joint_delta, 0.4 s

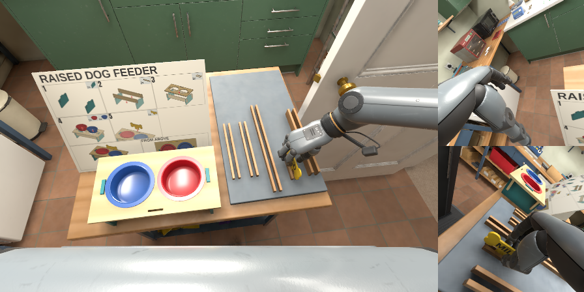R joints 67 88 -94 123 123 -40 -75, 396 -219 65, -1 0 -100, -14 99 0, 15, tips 17 29 123, 25 60 125, 6 62 125, -13 40 66. L joints 32 134 -42 129 81 -53 79, 468 500 333, 0 0 -100, -71 -70 0, 96, tips 17 13 122, 29 -106 123, 6 -107 125, -18 -107 121. Torso joints 748. Base. Head 0 60. Camera 117 0 626, 50 0 -87, 0 -100 0

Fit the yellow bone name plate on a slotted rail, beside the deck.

R495496499498496505499486t500506500i499492499m500492500r500500500 L500499501499500499500500 B500500500
